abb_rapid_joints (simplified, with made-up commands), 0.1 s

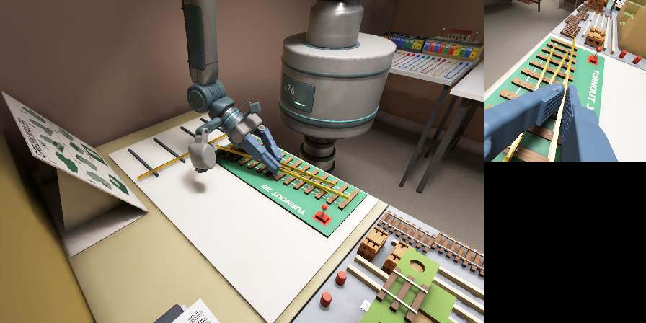R joints 0 65 113 68 59 4, 401 194 730, -29 80 -53, 94 33 -2, 3. Torso joints 172. Base. Camera 744 575 1126, -43 -67 -60, -83 56 -2
MoveAbsJ [0.4,64.5,112.8,68.2,58.7,3.9], v10, fine, tool0;
g_MoveTo 3.4;
Set_torso [171.8];
Set_base [0.0,0.0,0.0];

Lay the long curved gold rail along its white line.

MoveAbsJ [0.3,65.7,111.9,68.0,58.5,4.6], v60, fine, tool0;
g_MoveTo 0.0;
Set_base [0.2,-0.1,0.0];
